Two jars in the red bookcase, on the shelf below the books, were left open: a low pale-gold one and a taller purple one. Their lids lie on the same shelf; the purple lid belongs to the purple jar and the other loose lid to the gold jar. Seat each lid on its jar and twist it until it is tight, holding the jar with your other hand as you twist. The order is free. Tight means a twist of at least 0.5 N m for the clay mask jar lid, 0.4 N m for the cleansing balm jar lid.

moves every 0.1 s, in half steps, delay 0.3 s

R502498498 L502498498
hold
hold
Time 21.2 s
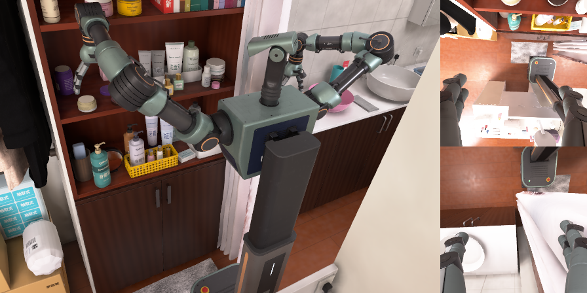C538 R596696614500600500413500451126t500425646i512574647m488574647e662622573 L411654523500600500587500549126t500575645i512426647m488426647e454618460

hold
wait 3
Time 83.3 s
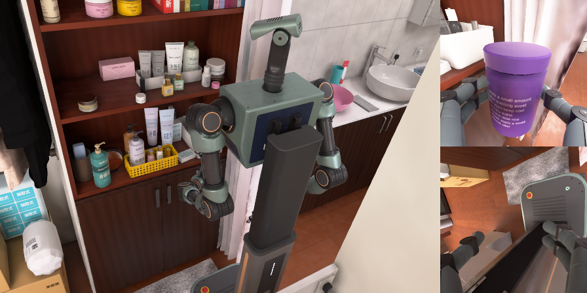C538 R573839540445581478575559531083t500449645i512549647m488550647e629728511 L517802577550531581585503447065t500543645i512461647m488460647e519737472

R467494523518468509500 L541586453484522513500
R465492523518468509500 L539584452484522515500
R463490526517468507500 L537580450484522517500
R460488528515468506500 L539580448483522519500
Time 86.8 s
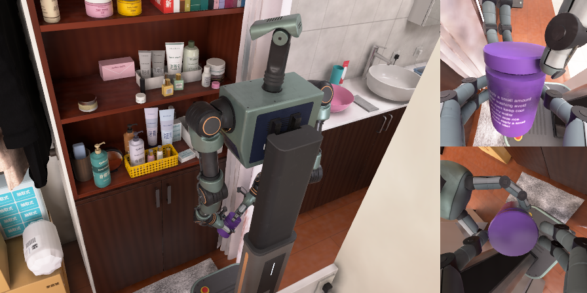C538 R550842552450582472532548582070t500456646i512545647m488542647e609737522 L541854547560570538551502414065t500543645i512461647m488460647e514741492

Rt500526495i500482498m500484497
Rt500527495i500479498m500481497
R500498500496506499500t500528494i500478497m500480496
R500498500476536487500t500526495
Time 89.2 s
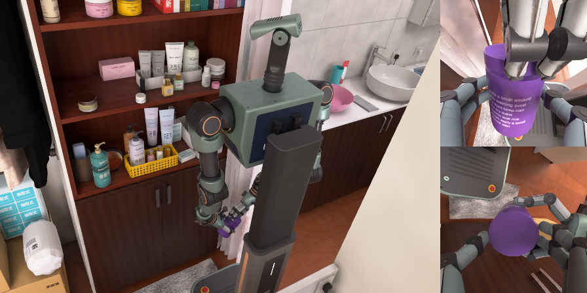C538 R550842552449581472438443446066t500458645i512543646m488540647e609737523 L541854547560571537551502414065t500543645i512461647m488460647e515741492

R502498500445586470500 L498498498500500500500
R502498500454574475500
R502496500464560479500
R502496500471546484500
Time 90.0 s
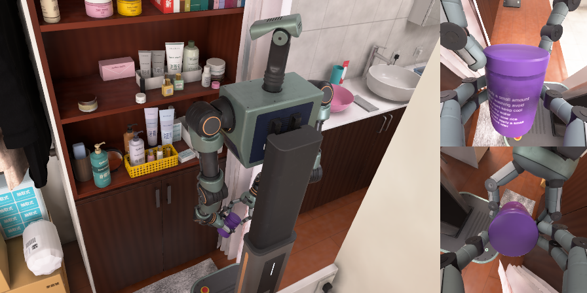C538 R550842552449581471426476563066t500458645i512542647m488540647e609737523 L541853547561571535550500413065t500542645i512460647m488460647e514741493

hold
R504496497498502498500t500514498i500490499m500489499
R504496497500500500500t500501500i500499500m500500501
R502498500502498502500t500499500i500501500m500501500
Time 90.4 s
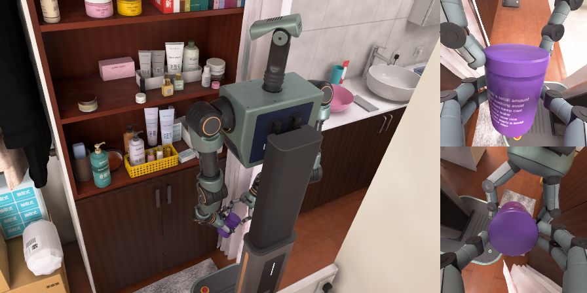C538 R550842552449581471428478566065t500458645i512541647m488540647e609737523 L541853547562571535549500413065t500542645i512460647m488459647e514741493

R502498500502496502500t500497500i500502500m500502500
R502496500t500497500i500504500m500503499
R504494501t500493500i500508500m500508500
R511482504i500506500m500507500
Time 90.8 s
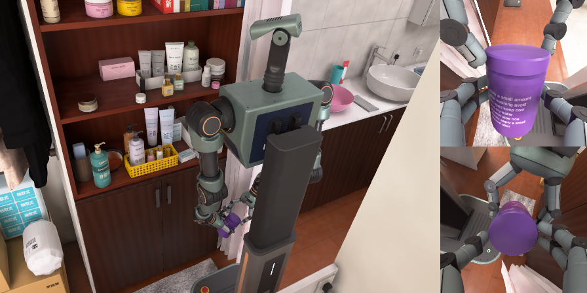C538 R550842552449581472427476564069t500456645i512543647m488542647e609737523 L541854547560571536550501414065t500543645i512461647m488461647e514741493

R517470507 L498496500502498500500
R524460513 L482484501505494495500
R526460512 L462470502508490489500
R517472507 L441452509511486482500
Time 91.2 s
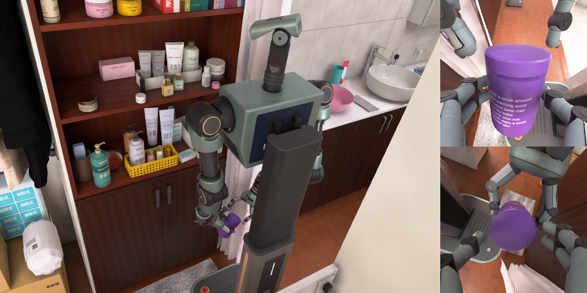C538 R551839553449581471426476563082t500450645i512549647m488549647e611736522 L541854547560571537551502414065t500543645i512461647m488461647e514741492

L427436515517480477500
L431426523519476477500
L434420530519474479500
L445414537519476479500
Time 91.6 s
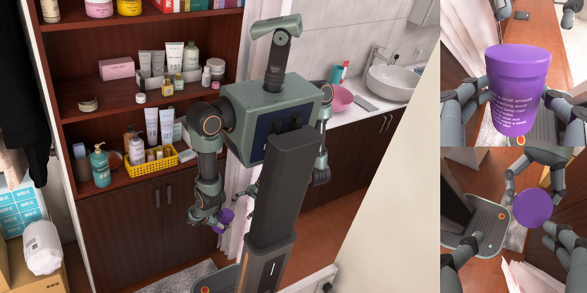C538 R556833555449581471426476563084t500449645i512550647m488550647e616735519 L531846549563562547559502419065t500543645i512461647m488461647e511741486

L453412539517476481500
L462412542516474485500
L466410544514474486500
L470408543514474488500
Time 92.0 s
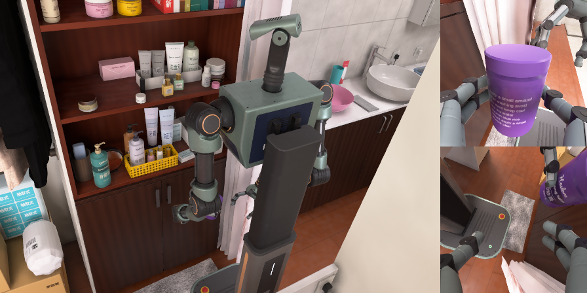C538 R555833555449581471426476563084t500449645i512550647m488550647e616735519 L518828556561544566573502432065t500543645i512461647m488461647e508740477

L470406543513474490500
L470406543511474492500
L470406539511474492500
L467402535509474495500
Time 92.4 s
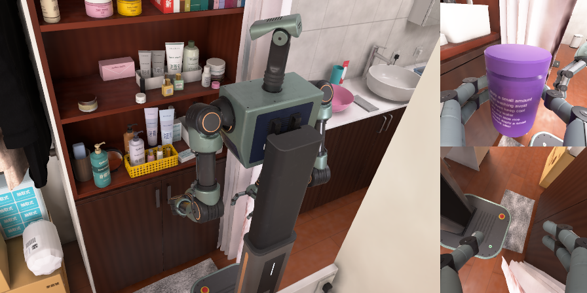C538 R555833555449581471426476563084t500449645i512550647m488550647e616735519 L510808566550531581585500447065t500543645i512461647m488461647e510738469

L462402532507472495500
L459404526508472497500
L457404523506472499500
L454402519506470499500
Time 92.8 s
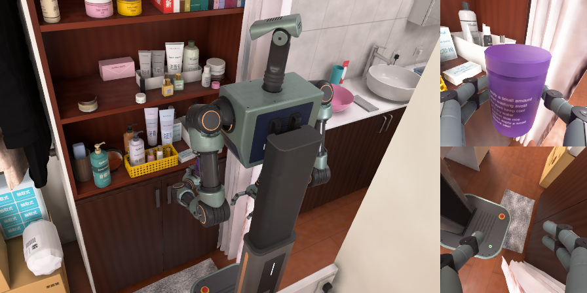C538 R556833555449581471426476563084t500449645i512550647m488550647e616735519 L502787575534524591594499465065t500543645i512461647m488461647e515735462

L452404515504470499500
L447404510504468501500
L444408506504468501500
L441414501502468502500
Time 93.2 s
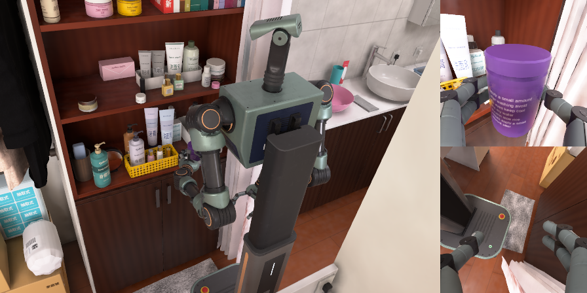C538 R555833555449581471426476563084t500449645i512550647m488550647e616735519 L492767580514520597599498486065t500543645i512461646m488461647e519732457

L441418497502468502500
L440428493502466502500
L446442488502468500500
L449452485502470500500
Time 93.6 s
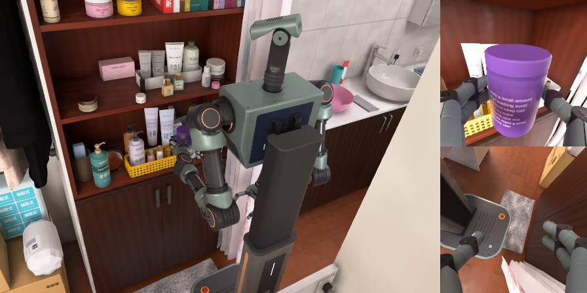C538 R556833555449581471426476563084t500449645i512550647m488550647e616735519 L478748581490519598599500510065t500543645i512461646m488461647e522729455

L449458481500470500500
L448468478500468500500
L450474475502468500500
L447478472500468500500
